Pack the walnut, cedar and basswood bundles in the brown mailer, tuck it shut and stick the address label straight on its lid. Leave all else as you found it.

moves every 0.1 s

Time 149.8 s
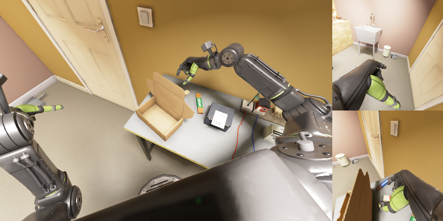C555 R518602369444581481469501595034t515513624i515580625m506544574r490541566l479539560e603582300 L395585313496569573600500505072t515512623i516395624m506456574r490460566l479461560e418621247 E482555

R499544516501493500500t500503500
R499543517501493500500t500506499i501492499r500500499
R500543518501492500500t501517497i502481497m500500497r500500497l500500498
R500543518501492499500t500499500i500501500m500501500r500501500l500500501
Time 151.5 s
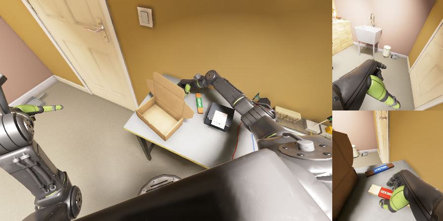C555 R519647383449581470450500587029t515516625i515577625m506544574r490540566l478539560e581599307 L395585313496569573600500505072t515512623i516395624m506456574r490460566l479461560e418621247 E482555

R500511499
R500509499
R499505499
hold
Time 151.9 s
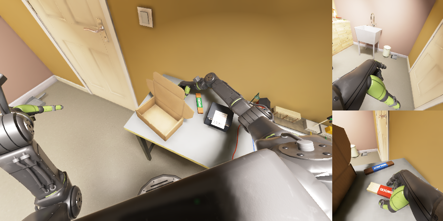C555 R519651384449581470450500587029t517516625i515577625m506544574r490540566l478539560e579600307 L395585313496569573600500505072t515512623i516395624m506456574r490460566l479461560e418621247 E482555

Rt498501500
Rt497501500
Rt498506500i500496501
R499502498
R499501498t498506500
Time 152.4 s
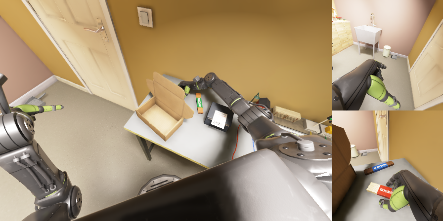C555 R519650384449581470450500587026t516518625i516575626m506544574r490540566l478539560e579600307 L395585313496569573600500505072t515512623i516395624m506456574r490460566l479461560e418621247 E482555

Rt499505500i500494500
Rt499505500i500493500
Ri500493499
Rt498506499i499493499
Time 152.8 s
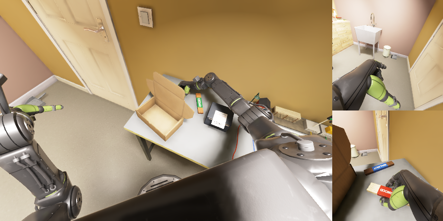C555 R519650384449581471450500587020t517522625i516570626m506544574r490540566l478539560e579600307 L395585313496569573600500505072t515512623i516395624m506456574r490460566l479461560e418621247 E482555

Rt498506499i499493499
R500501498
Rt499502499i500497499
Rt500507498i501492498m500500498r500500499l500500499
Rt500513497i502487496m500500497r500500497l501500497
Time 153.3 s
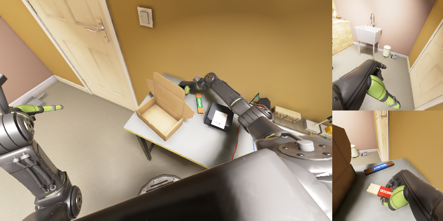C555 R519650384449581471450500587016t516524624i515567625m506544574r490540566l478539559e579600307 L395585313496569573600500505072t515512623i516395624m506456574r490460566l479461560e418621247 E482555

Rt500515497i502486496
R500500498m500500497r500500497
R500495498m500500497r500500497l501500498
R500489498m500500497l501500498
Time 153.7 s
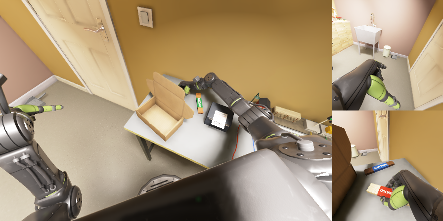C555 R519650383449581470450500587014t516526624i515566625m506544570r490540562l479539556e579600307 L395585313496569573600500505072t515512623i516395624m506456574r490460566l479461560e418621247 E482555

R500477499500501500500t501509498i501491498m500500497r500500497l500500498e512491501
R500466499500503501500t501505499i501495499m500500497r500500497l500500498
R500456499500505501500m500500497l500501498
R500451498499508501500i501494499m500500497r500501498
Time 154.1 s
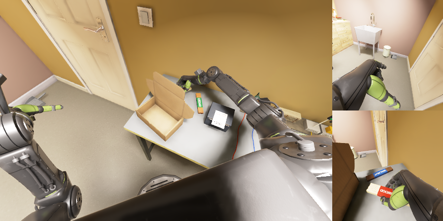C555 R519637383448581472454500589015t516525624i516566625m506544566r490540559l479540554e586595306 L395584313496569573600500505072t515512623i516395624m506456574r490460566l479461560e418621247 E482555

R500449498499510501500t500507499m500501498l500501499
R499449498499511502500t501508498i501492498l500501499
R497449497499513502500t501510498i501490497m500501499r499501499l500501499
R496450495499514501500t501511498i501488497m500500499l500501499
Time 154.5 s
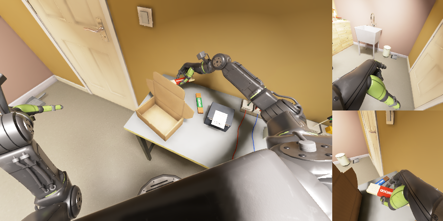C555 R519615383442579481470500595015t516525624i516566625m506545564r490541558l479541552e594588305 L395584313496569573600500505072t515512623i516395624m506456574r490460566l479461560e417621247 E482555

R494450492499514501500t501512497i501488496r500501499l500501499
R492451489499515501500t501514496i502487496m500500499r500501499
R488453484499516500500
R485456479499516498500r500501499
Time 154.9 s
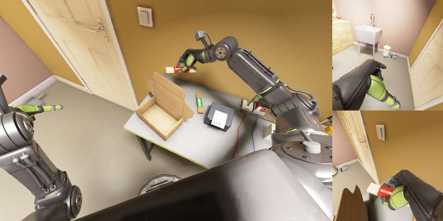C555 R515594380439579494492501600015t516526624i515566625m506545563r490542557l478542551e598581306 L395584313496569573600500505072t515512623i516395624m506456574r490460566l479461560e417621247 E482555

R480461473500516497500t501513497
R476466468500516496500
R473473464500516495500
R471481461500515495500
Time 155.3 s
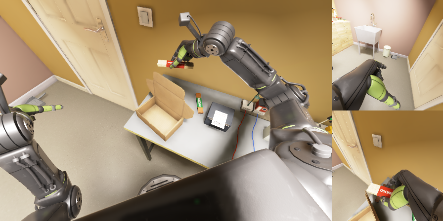C555 R505579367444582509517500599015t516526624i516566625m506545563r490542556l478542551e590578314 L395584313496569573600500505072t515512623i516395624m506456574r490460566l479461560e417621247 E482555

R470491460500514494500
R470500459500515494500e453491526
R471512460500515495500e456486522
R474523463500514496500e463478519
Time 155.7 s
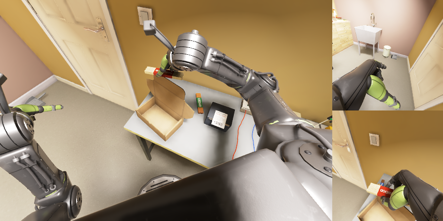C555 R493580351454586522539497592015t516526624i516566625m506545563r490543556l478542551e572575325 L395585313496569573600500505072t515512623i516395624m506456574r490460566l479461560e418621247 E482555

R479534471500513498500e472476515
R486541479500512500500e478480510
R492546486500511501500e483498504
R497548492500510503500e489517497
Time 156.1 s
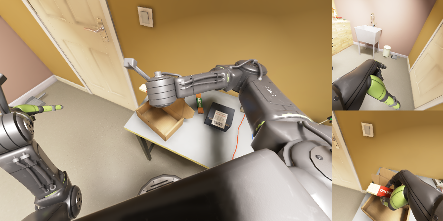C555 R486597342460586531555495583015t516526624i516566625m506545563r490543556l478542551e561569330 L395585313496569573600500505072t515512623i516395624m506456574r490460566l479461560e418621247 E482555

R500549497500509504500t501511497i501489497e496527493
R502549500500508504500t501507499i500493499e502532489
R504548503501507505500t501505499i500495499
R505546504501506505500t501506499i501494499m500500501r500500501
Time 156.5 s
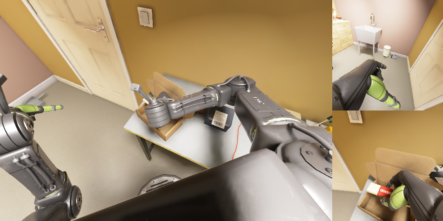C555 R486619343459583538565498576016t517525624i515566625m506545563r490543556l478542551e561582325 L395585313496569573600500505072t515512623i516395624m506456574r490460566l479461560e418621247 E482555

R505537504501505504500t500508498i501492498
R505526504501503503500t500509498i501490497r499500500
R503513502t500508499i501492498m500500499r499501499
Rt500505499i501494499m500500499
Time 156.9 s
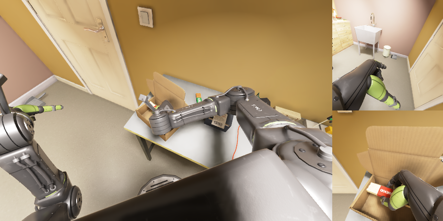C555 R488631345457581541569500572015t517525624i515566625m506545564r490543557l478542551e564588321 L395585313496569573600500505072t515512623i516395624m506456574r490460566l479461560e418621247 E482555

Rt500506499m500500501r500500501l500499501
hold
R500500500
R500505500500501500500
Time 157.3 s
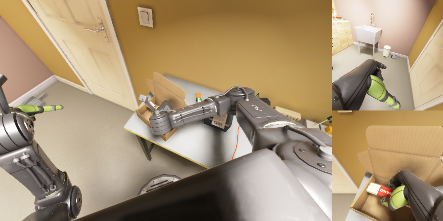C555 R488632345457581541569500572016t517525624i515567625m506545564r490542557l478541552e564588321 L395585313496569573600500505072t515512623i516395624m506456574r490460566l479461560e418621247 E482555

R500511500
R500516500500501500500e500515491
R500519500e502521487
R500521499500501501500e502521485
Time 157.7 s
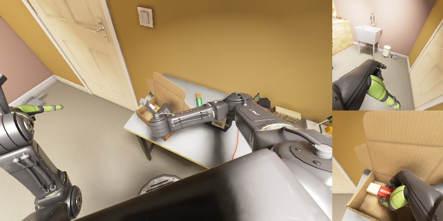C555 R488638345458581541570500571016t517525624i515567625m506545564r490542558l478541552e564594318 L395585313496569573600500505072t515512623i516395624m506456574r490460566l479461560e418621247 E482555

R500521499e502519485
R500518499e501515487
R500514499e501512490
R500511499e501509492
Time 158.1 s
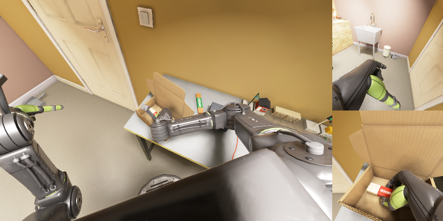C555 R488647345458581541570500571016t517525624i515567625m506545564r490542558l478541552e564601312 L395585313496569573600500505072t515512623i516395624m506456574r490460566l479461560e418621247 E482555

R501508499e501508493
R501503500
R501501499
hold
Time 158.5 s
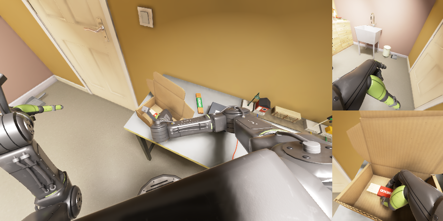C555 R488649345458581541570500571016t517525624i515567625m506545564r490542558l478541552e564603310 L395585313496569573600500505072t515512623i516395624m506456574r490460566l479461560e418621247 E482555

hold
hold
hold
R501499500
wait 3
Rt500503499i501497499
Rt501500500i500499500
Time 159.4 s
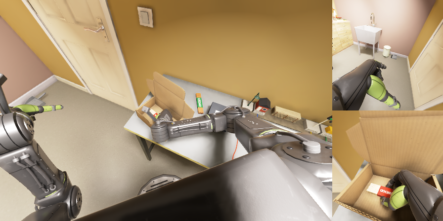C555 R488650345458581541570500571016t516525624i515567625m506545564r490542558l478541552e565603310 L395585313496569573600500505072t515512623i516395624m506456574r490460566l479461560e418621247 E482555

Rt500498500i500502500
Rt500496500i500504500
hold
Rt500498500i500503500m500500501r500500501l500500501
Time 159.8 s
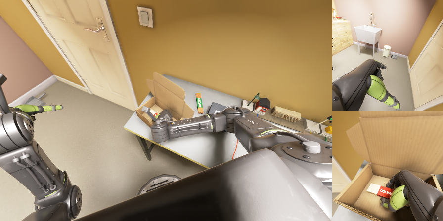C555 R488650345458581541570500571022t516521624i515570625m506545565r490542558l478541552e564603310 L395585313496569573600500505072t515512623i516395624m506456574r490460566l479461560e418621247 E482555

Rt499500500m500499505r500498503l501498503
Rm500500506r500498504l501498503
R501496499m500500506r500499502l500499502
R501490499m500500502r500500502l500500502
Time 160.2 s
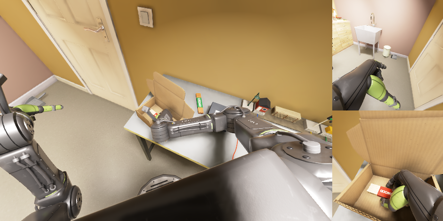C555 R488649345458581541570500571022t516521624i515572626m506544571r490541561l478539555e565603311 L395585313496569573600500505072t515512623i516395624m506456574r490460566l479461560e418621247 E482555

R500480500m500500502r500500502
R500467499500498499500m500500502l501500502
R499456497500495498500r500500502l501500502e501484513
R498449495500492497500m500500502r500500502e501478517
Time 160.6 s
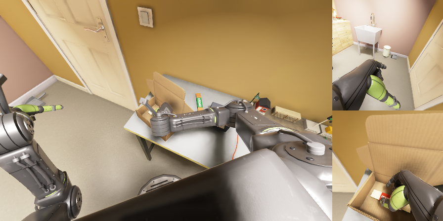C555 R488633345457582539567499575022t516521624i515572626m506544573r490541563l479539558e565599314 L395585313496569573600500505072t515512623i516395624m506456574r490460566l479461560e418621247 E482555

R497447493500488495500r500500502l500500502e500476517
R496447492500485494500r500500502e500474517
R497448492499484494500e501473516
R498450493499483494500e503471515
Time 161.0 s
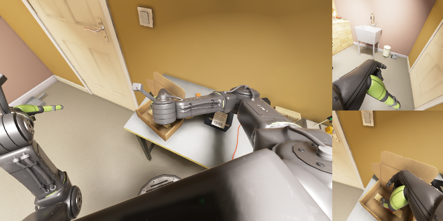C555 R486610341457586528548495587022t516521624i515572626m507544574r490541566l478539559e566588321 L395585313496569573600500505072t515512623i516395624m506456574r490460566l479461560e418621247 E482555

R501453495500483494500e507470513
R503455498500483494500e511470510
R507458501500482494500e518470506
R511462505499482495500
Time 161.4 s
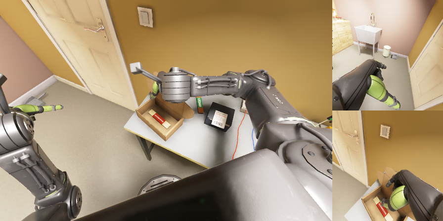C555 R488592341459590516523493597022t516521624i515572626m507544574r490541566l478539559e571574326 L395585313496569573600500505072t515512623i516395624m506456574r490460566l479461560e418621247 E482555

R518468509499482495500
R525473515499482496500
R532480521499482497500
R538488525498482498500
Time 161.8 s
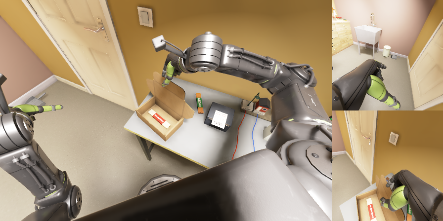C555 R500581348461592503496495600022t516521624i515572626m507544574r490541566l478539559e589565320 L395584313496569573600500505072t515512623i516395624m506456574r490460566l479461560e418621247 E482555

R541497527498482498500
R542506528499482499500
R541514527499482499500
R539521524499481499500
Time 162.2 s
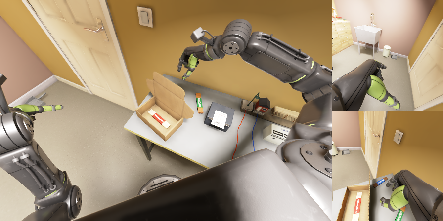C555 R518585359464593490469498595022t516521624i515572626m507544574r490541566l478539559e606562305 L395584313496569573600500505072t515512623i516395624m506456574r490460566l479461560e417621247 E482555

R535527520500481500500
R532532517500482500500
R529536514500482499500
R526538511501481498500e499505500
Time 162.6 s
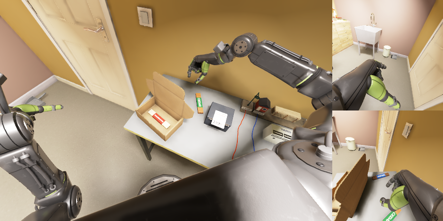C555 R533600366468593480444499583022t516521624i515572626m506544574r490541566l478539559e611563299 L395584313496569573600500505072t515512623i516395624m506456574r490460566l479461560e417621247 E482555

R524540509501481498500e495509504
R522541508501481499500
R521545506501481499500
R520546506501481499500
